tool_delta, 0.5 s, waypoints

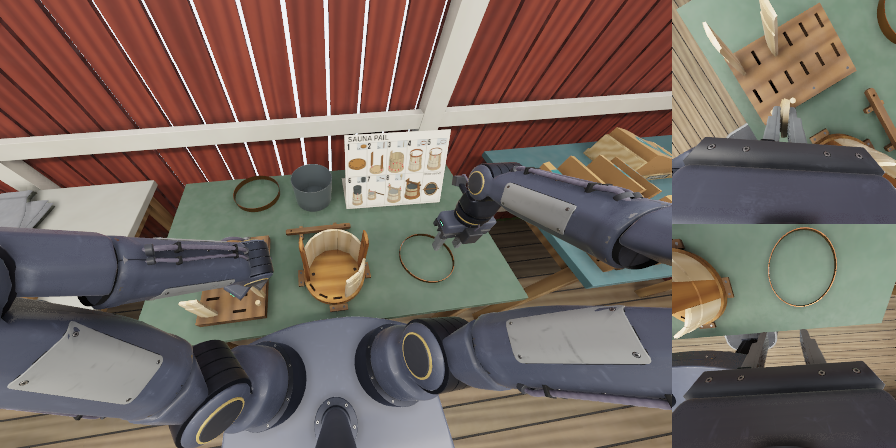R 290 512 295, 0 100 0, 99 0 13, 45. L -240 581 225, -38 90 20, 47 0 88, 9. Base. Camera 771, 0 82 57, 100 0 0

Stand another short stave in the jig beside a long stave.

R500500500 L397576467480499543491 B500500500
